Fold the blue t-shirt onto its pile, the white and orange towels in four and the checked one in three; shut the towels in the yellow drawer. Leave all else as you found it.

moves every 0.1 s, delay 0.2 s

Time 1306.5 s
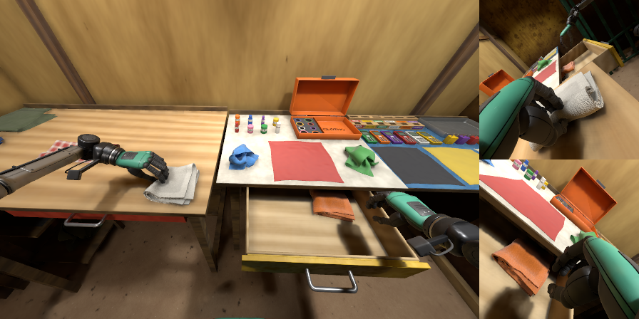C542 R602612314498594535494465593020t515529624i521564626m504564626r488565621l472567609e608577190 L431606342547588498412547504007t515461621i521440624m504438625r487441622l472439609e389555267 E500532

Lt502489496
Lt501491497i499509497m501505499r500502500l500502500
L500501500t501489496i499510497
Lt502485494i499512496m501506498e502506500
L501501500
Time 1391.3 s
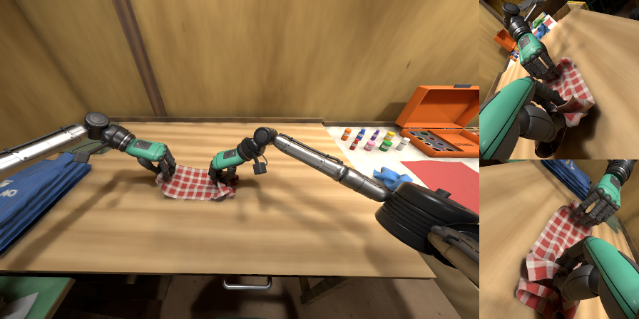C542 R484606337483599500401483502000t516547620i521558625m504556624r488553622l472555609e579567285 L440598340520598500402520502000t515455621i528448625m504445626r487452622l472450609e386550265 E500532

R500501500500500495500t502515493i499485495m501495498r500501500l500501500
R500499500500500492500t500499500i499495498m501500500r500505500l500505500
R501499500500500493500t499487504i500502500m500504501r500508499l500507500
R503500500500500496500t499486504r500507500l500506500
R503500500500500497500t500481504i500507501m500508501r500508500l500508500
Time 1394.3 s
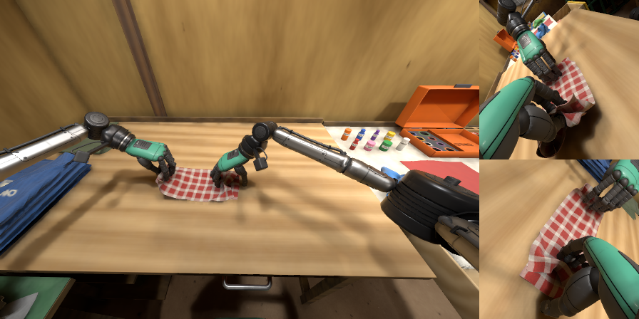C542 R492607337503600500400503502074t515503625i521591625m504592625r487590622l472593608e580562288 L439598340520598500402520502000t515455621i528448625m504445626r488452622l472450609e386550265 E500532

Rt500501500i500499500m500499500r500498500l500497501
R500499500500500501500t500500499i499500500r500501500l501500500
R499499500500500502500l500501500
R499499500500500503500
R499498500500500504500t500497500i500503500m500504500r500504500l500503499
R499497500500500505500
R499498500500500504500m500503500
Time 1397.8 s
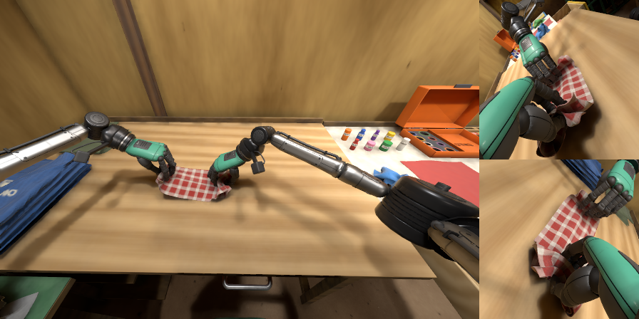C542 R487608337494600500400494502014t517541619i520567623m504573624r487578622l473579609e579565287 L440598340520598500402520502000t515455621i528448625m504445626r488452622l472450609e386550265 E500532

R498502499500500500500t498477504i501514502m500510502r500508500l500508500
R498502499t499484502i501509501m500505501r500502500l500502500
R499503500500500500500t499484502i500508501m500504501r500502500l500502500
R500504500i500499500m500498500r500498500l500498500
R500504500500500501500
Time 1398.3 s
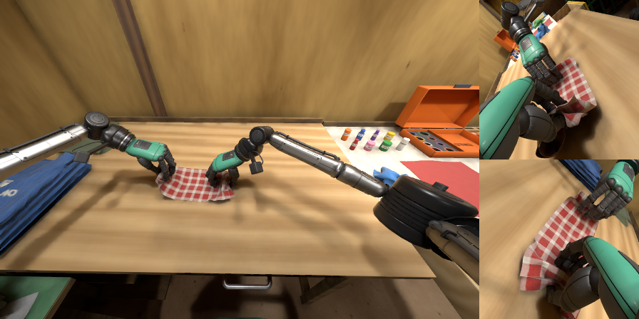C542 R486608337494600500400494502041t515522624i521578625m504579625r487579622l473581609e578565287 L440598340520598500402520502000t515455621i528448625m504445626r488452622l472450609e386550265 E500532

R500504500t500498500i500498500m500499500r500496500l500496500
R499505500t501509499i500498500m500499500r500496500l500496500
R499505500t501521496i499493499m500496499
R498505500500500501500t502533491i499486497m500493498
R497504500500500502500t503535488i499483496m500490497r500497500l500498500
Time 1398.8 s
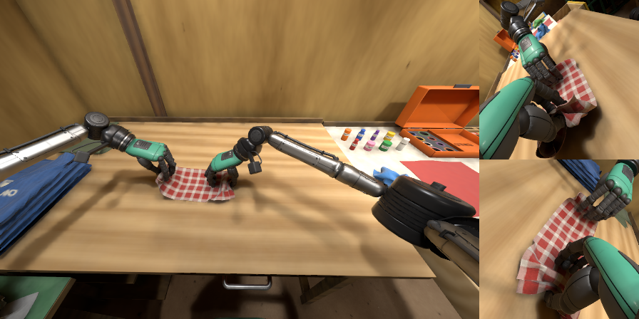C542 R485608338493600500400493502047t515516624i521578626m504577625r487576622l473577609e577565287 L439598340520598500402520502000t515455621i528448625m504445626r488452622l472450609e385550265 E500532

R498502500t502523492i500486497m500491498r500495500l500495500
R499501500500500501500t501509497m500493499r500493500l500493500
R499501500500500501500t500501502i500494500m500496501r500494500l500493500
R499501499t499496503i500496500r500494500l500494500
Rt499493504i500498500m500499501
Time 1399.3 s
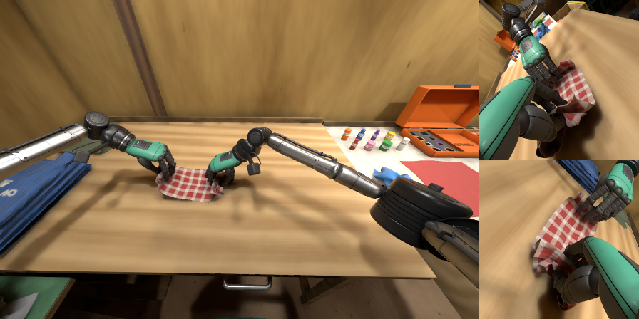C542 R483609338491600501400491502001t517549616i521564623m504566623r487570622l473572609e577566287 L440598340520598500402520502000t515455621i528448625m504445626r488452622l472450609e386550265 E500532

Rt499492504i500499500r500496500l500496500
Rt499492504i500501501m500500501
Rt500493503r500498500
Rt500494502i500502501r500498500l500499500
Rr500498500l500498500
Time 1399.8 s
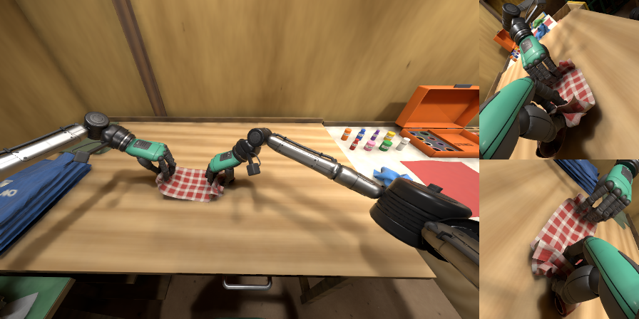C542 R483608337491600501400491502008t516541621i521563624m504564624r488563622l473565609e577566287 L439598340520598500402520502000t515455621i528448625m504445626r488452622l472450609e386550265 E500532

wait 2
Rt499496501
hold
R500502500499500501500t499494502r500501500l500502500
R499503500t499493502r500503500l500504500
R499503500500500501500t499492502r500505500l500505500
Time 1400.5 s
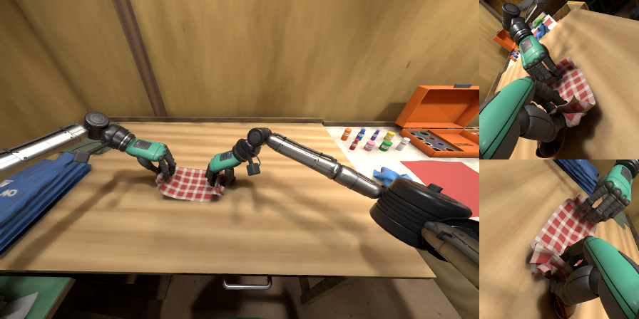C542 R483608337490600501400490502012t516537623i521564625m504564625r488560622l473562609e577566287 L440598340520598500402520502000t515455621i528448625m504445626r488452622l472450609e386550265 E500532

R499503500t500494501i500499500m500499500r500502500l500502500
R499504500500500501500t500494501
R498504500500499502500t500497501m500498500r500498500l500497500
R498504500500499502500t500501500m500501500r500496500l500496500
R498504500500500502500t501511497i500495498m500498499
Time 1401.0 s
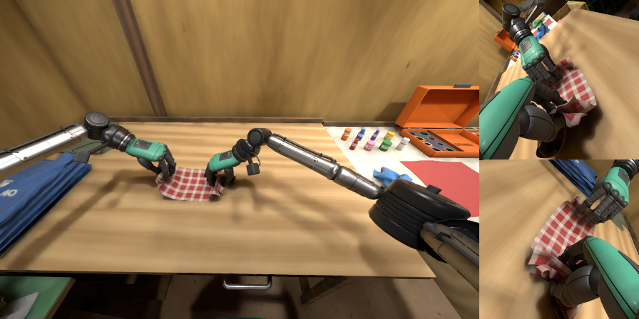C542 R482608338488599500401488502015t515533623i521564625m504564625r488564622l473566609e576567287 L439598340520598500402520502000t515455621i528448625m504445626r488452622l472450609e386550265 E500532

R498505500500500503500t502523492i500489497m500495498l500498500
R498504500500500504500t502524490i500488496m500494498
R498502500500500504500t503524488i500487496m501493498r500499500l500499500
R499501499500500504500i499487495m501493498r500498500l500498500
hold
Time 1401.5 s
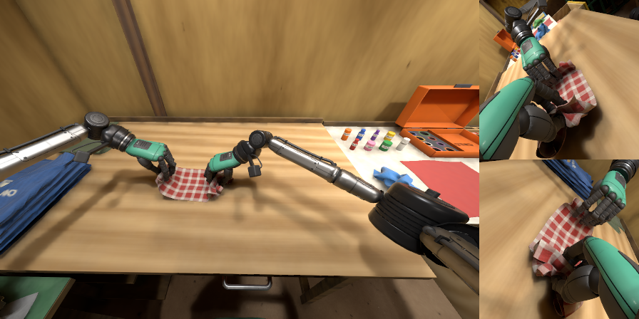C542 R481609338483599500401483502002t516543621i521559624m504561624r488560622l472562609e577568286 L440598340520598499402520502000t515455621i528448625m504445626r488452622l472450609e386550265 E500532

Rt503523488i499486495m500493498l500498500
Rt503522489r500499500
Rt504523488m500492497r500499500l500499500
Rt504524487i500485494r500498500l500499500
Rl500499500
hold
hold
Rm500492497
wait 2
Rt503525487i499484494m501492497
R500499499
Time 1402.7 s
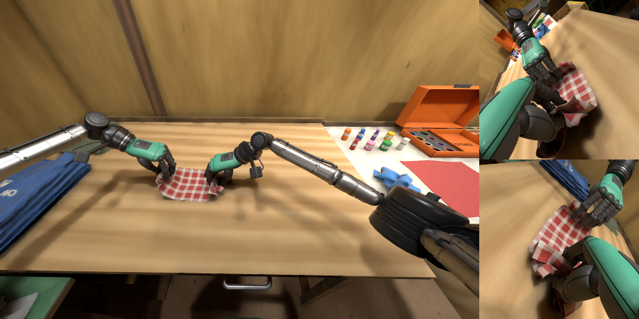C542 R480608338480598500402480502001t516544621i521559624m503560624r487557622l472559609e577570285 L439598340520598500402520502000t515455621i528448625m504445626r488452622l472450609e385550265 E500532

R500497499l500499500
R500495500m500491497r500499500
R500493500 L500499500
R501491500t503525487i498483494e502493502
R501491500r500499500l500499500 L500499500
R501491500t503526486m501491496 L500499500
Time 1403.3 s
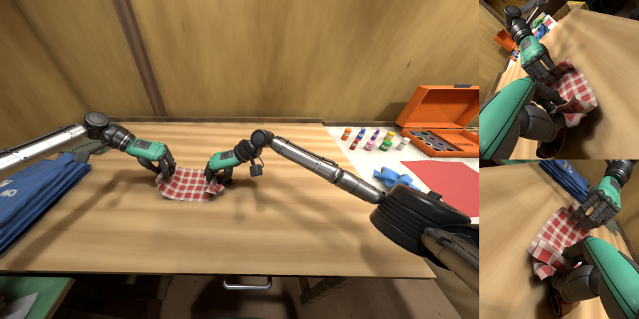C542 R481606337480598500402480502001t516544622i522559625m504560625r487556622l472558609e577569285 L439598340520598500402520502000t515455621i528448625m504445626r488452622l472450609e386550265 E500532

R500493499i499483493r500499500l500499500 L500499500
R500492500 L500498500
R501492500 L500497500
R501491500m501490496 L500497499
R501491500t503527486 L500497499
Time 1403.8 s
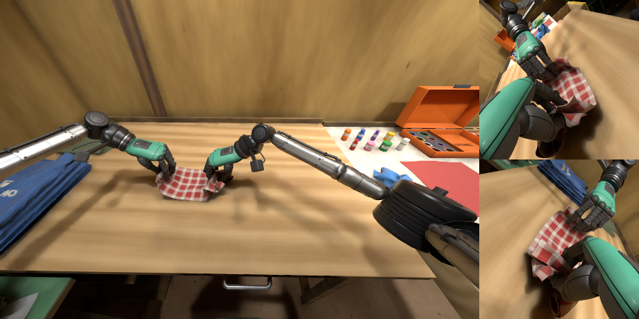C542 R481602337480598500402480502001t517543622i522559625m504559625r487555622l472557609e578567286 L439598340520598499402520502000t515455621i528448625m504445626r488452622l472450609e386550265 E500532

R500492500 L500496500
R500492499 L500496500
R500492499i497482493r500499499l500499500 L500496500
R501492500 L500495500
R501492500 L500494500
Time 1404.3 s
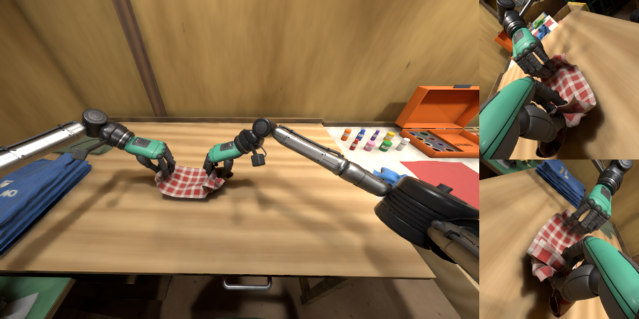C542 R481598337480598500402480502001t517544622i522559625m505560625r487555622l472557609e579565287 L439596340520598500402520502000t515455621i528448625m504445626r488452622l472450609e385550265 E500532

R501492500t504527485r500499500 L500493500
R501492500 L500493500
R501491500 L499493499
R501491500 L499494499
R501493499 L500494500
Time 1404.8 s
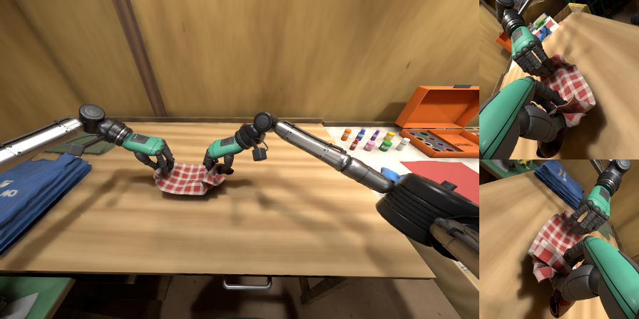C542 R482594338480598500402480502001t515544622i519559625m504559625r487554621l472556609e579564287 L439593341520598500402520502000t515455621i528448625m504445626r488452622l472450609e385549265 E500532

R500494499 L500494500
R500495500 L500495500
R500497500
hold
hold
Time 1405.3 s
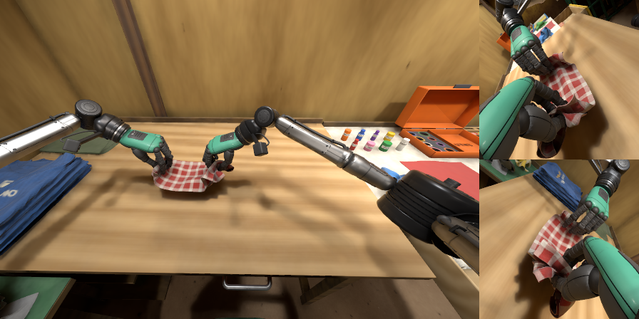C542 R482591338480598500402480502001t515544622i519559625m504559625r487554621l472556609e579562288 L439590340520598500402520502000t515455621i528448625m504445626r488452622l472450609e385548265 E500532

hold
R502498499 L502498499
R504496498 L504496498
R508494497 L507494497
R511493497 L510492497
R512491496 L512491496
R513490496 L513490496
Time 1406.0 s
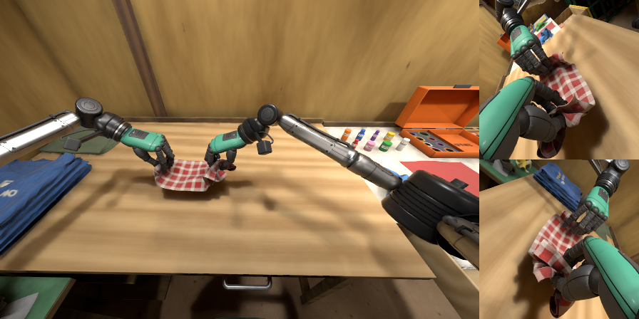C542 R484589337480598500402480502001t515544622i519559625m504559625r487554621l472556609e581562287 L441589340520598499402520502000t515455621i528448625m504445626r488452622l472450609e385548264 E500532

R514490495 L514490495
R515491495i501481492e514494496 L515491495
R514492495 L515492495
R514492495 L515492495e500495501
R515493495m500490496 L515493495
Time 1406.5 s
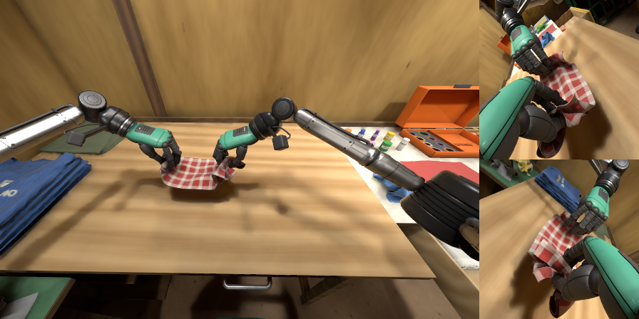C542 R492584334480598501402480502001t516544622i520559625m504559625r487554622l472556609e587560285 L449584337519598500402519502000t515455621i528448625m504445626r488452622l472450609e385547265 E500532

R516494495 L515494495
R516496495 L516496495
R516496494t503528485 L516496495
R516497494 L516497494
R516497494 L516497494
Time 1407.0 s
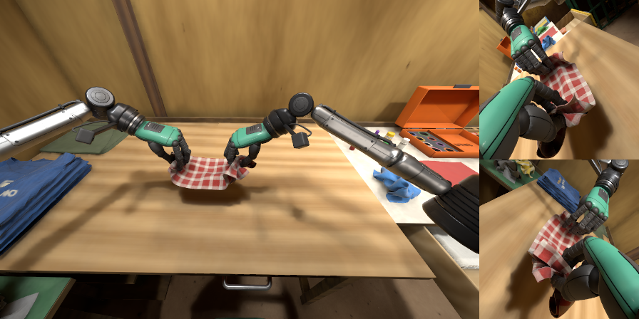C542 R500581332480598501402480502001t516543622i521559625m504559625r487554622l472556609e594559282 L457581335520598499402520502000t515455621i528448625m504445626r488452622l472450609e385546266 E500532

R517497495l500499500 L517497494
R516497495 L517497495
R516497495 L516497495
R517498494 L516498494
R517498494 L517498494
